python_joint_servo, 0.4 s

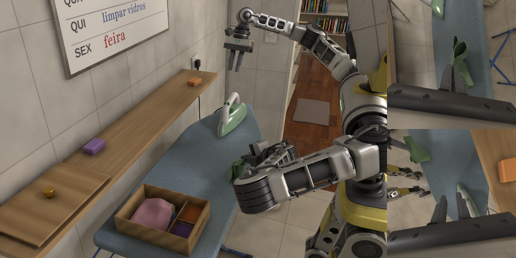R joints 117 55 -99 75 -62 94 -55, 504 -304 1210, 10 34 -94, 98 -21 3, 20. L joints 75 34 -112 133 -1 -65 -1, 383 -8 982, 68 -51 -53, -42 32 -85, 3. Torso joints 484. Base. Camera 236 941 1653, 30 -81 -50, -94 -33 -2
right.servo_j([2.035, 0.955, -1.721, 1.309, -1.084, 1.635, -0.955])
right.gripper.move(0.020)
left.servo_j([1.306, 0.589, -1.953, 2.320, -0.020, -1.138, -0.012])
left.gripper.move(0.003)
torso.move(0.484)
base.move(0.000, 0.000, 0.000)

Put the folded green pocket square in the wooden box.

left.servo_j([1.477, 0.725, -1.935, 2.376, 0.195, -1.027, -0.076])
